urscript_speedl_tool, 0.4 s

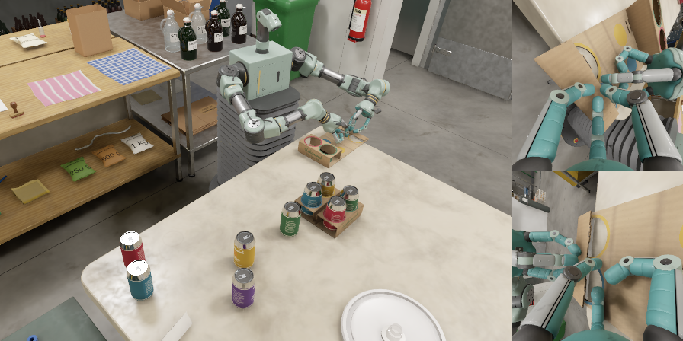R 478 1079 1641, 75 65 14, -63 76 -13, 10, tips 0 0 147, 17 9 109, -17 10 109. L 515 1065 1673, -51 67 -54, -46 -75 -48, 11, tips 0 13 147, 12 -7 147, -12 -7 147. Base. Camera 2012, 3 63 78, 100 -5 0

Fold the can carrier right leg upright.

speedl(in_tool([0.000, 0.000, 0.000, 0.00, 0.00, 0.00]), a=5) # right
rq_move(211) # right
set_thumb([0.000, 0.000, 0.000]) # right
set_index([0.000, 0.000, 0.000]) # right
set_middle([0.000, 0.000, 0.000]) # right
speedl(in_tool([0.002, -0.035, -0.093, -0.49, 0.00, 0.00]), a=5) # left
rq_move(227) # left
set_thumb([0.000, 0.000, 0.000]) # left
set_index([-0.003, 0.001, 0.000]) # left
set_middle([0.002, 0.000, -0.001]) # left
set_base([0.000, 0.000, 0.000])
